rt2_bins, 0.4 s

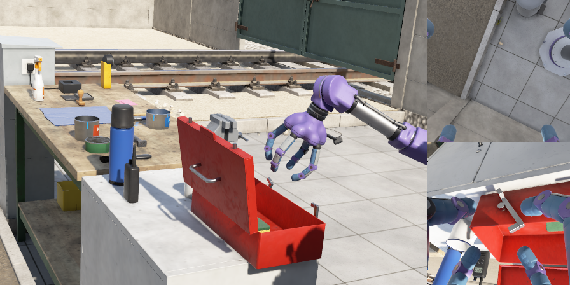R 656 -615 157, 42 -8 -90, 54 82 17, 83, tips 0 -51 179, 51 0 179, 1 51 179, -51 0 179. L 344 362 445, 28 -3 -96, 7 -100 5, 195, tips 0 110 179, 110 0 179, 0 -110 179, -110 0 179. Camera 901 1216 733, -2 -96 -27, -100 0 7

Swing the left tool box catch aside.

0 95 196 125 132 126 138 147 128 128 128 128 128 128 127 128 128 128 128 128 128 128 128 128 128 128 0 128 128 128 128 128 128 128 128 128 128 128 128
